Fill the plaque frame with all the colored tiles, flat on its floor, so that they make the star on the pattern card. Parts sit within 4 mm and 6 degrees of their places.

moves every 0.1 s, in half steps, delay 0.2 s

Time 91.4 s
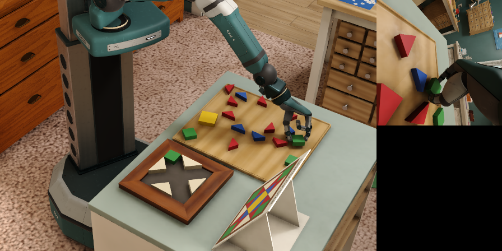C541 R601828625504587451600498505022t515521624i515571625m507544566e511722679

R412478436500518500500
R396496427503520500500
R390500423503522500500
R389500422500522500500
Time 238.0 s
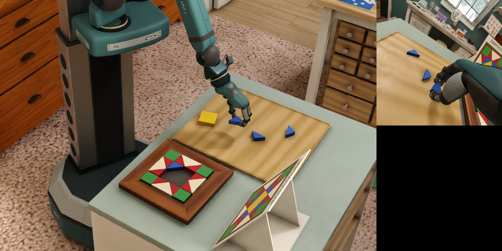C541 R549819630514599507560497420023t515528624i524566625m506567626e485695678

R410502398507548483500t500504499i499500500m500497499
R410502398505548482500t500502499i500501500m500498499
R409502399505548482500
R409500399504546480500t500501500
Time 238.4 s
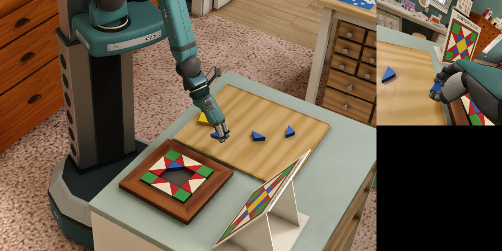C541 R533819610528596505529496404024t515528625i524566625m506567626e478696669

R409502399503544482500m500498499
R415508407502538485500t500502500m500497499
R425510417499530490500t500503499m500498499
R442512437499518496500
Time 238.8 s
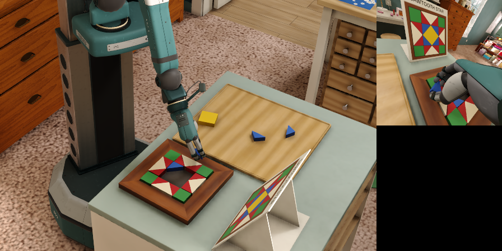C541 R515820588542591496494499400025t515527625i524566625m506567625e470699661

R460512458497510500500t500502500
R480508480498504501500t499503500
Rt500505499i499498500m500496499
R496500498m500497500
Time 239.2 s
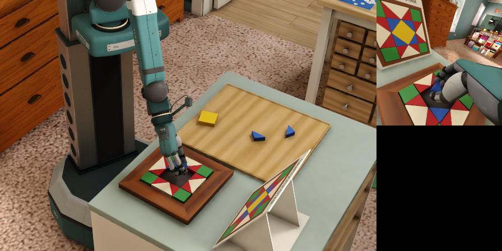C541 R507822578544590492485498401025t515527625i524566625m506567625e467703656

Rt500503499i500499500
Rt500502500m501498500
Rt500501500i500500499
R501504502i500501500
